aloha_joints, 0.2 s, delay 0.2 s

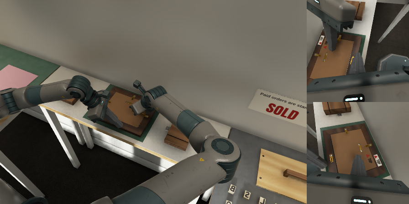R joints 79 35 -95 95 -97 44 -7, 686 -57 34, 24 52 -82, 91 -42 1, 0. L joints 53 23 -61 112 -122 82 4, 565 -41 46, 17 -47 -87, -94 -35 0, 0. Torso joints 729. Base. Camera 89 -418 897, 59 27 -76, 43 -90 2
[0.918, 0.394, -1.057, 1.947, -2.123, 1.437, 0.069, 0.00, 1.375, 0.618, -1.664, 1.649, -1.688, 0.770, -0.119, 0.00, 0.729, 0.000, 0.000, 0.000]

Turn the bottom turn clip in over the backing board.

[0.932, 0.380, -1.052, 1.853, -2.102, 1.404, 0.000, 0.01, 1.366, 0.609, -1.670, 1.634, -1.686, 0.772, -0.125, 0.00, 0.728, 0.000, 0.000, 0.000]
